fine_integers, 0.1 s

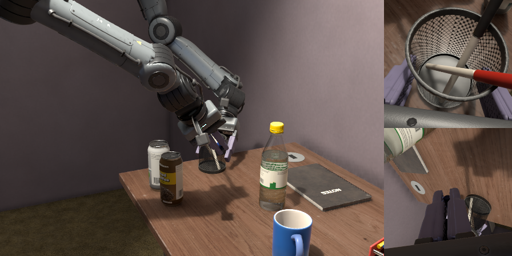R 499 -170 877, 30 57 -77, -69 -42 -59, 8. L 422 12 772, -3 -77 -64, -100 4 0, 79. Base. Camera 788 -1109 1269, -34 88 -33, 93 36 0
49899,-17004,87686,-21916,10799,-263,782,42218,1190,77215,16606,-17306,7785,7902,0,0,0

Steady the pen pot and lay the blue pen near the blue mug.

49008,-19819,86086,-21164,12583,396,510,42198,1197,77221,16608,-17310,7776,7430,13,20,2
